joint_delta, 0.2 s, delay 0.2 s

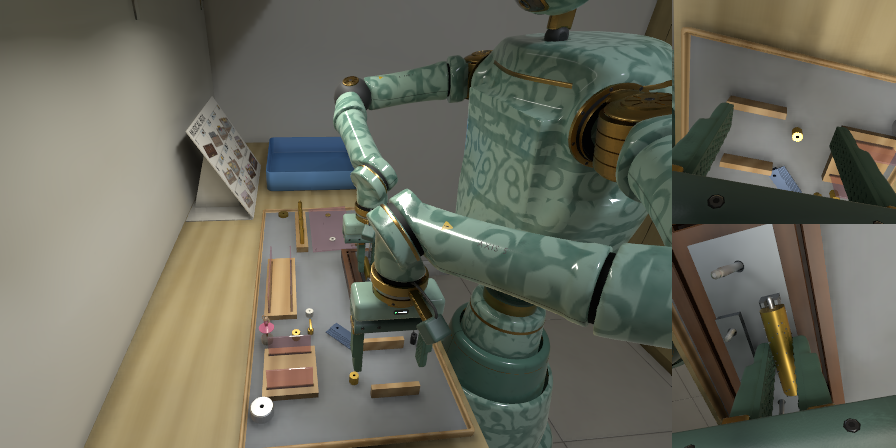R joints 88 11 -110 105 100 -85 32, 363 -3 57, 0 0 -100, 100 -1 0, 17. L joints 82 70 -88 119 111 -100 -10, 397 326 135, -1 0 -100, 100 -1 -1, 80. Torso joints 340. Base. Camera 528 703 570, -11 -86 -49, -99 11 3

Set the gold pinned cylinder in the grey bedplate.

R500500500499500500499515 B500500500
